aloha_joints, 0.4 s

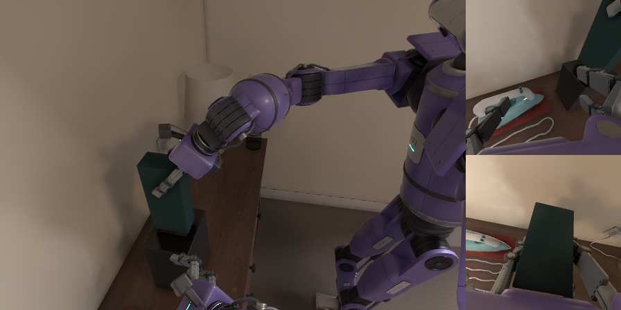R joints 103 1 -59 50 -139 84 68, 691 250 390, 65 -1 -76, -2 -100 0, 54. L joints 19 62 7 86 -91 51 -20, 627 468 280, 77 -34 -54, -28 -94 20, 128. Torso joints 536. Camera 441 689 832, 15 -78 -61, -98 -18 -1
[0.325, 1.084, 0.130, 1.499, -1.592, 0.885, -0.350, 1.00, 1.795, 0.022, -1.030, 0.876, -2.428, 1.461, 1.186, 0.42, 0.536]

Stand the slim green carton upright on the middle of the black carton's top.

[0.326, 1.083, 0.130, 1.498, -1.591, 0.886, -0.351, 1.00, 1.775, 0.018, -1.044, 0.879, -2.439, 1.445, 1.198, 0.40, 0.536]
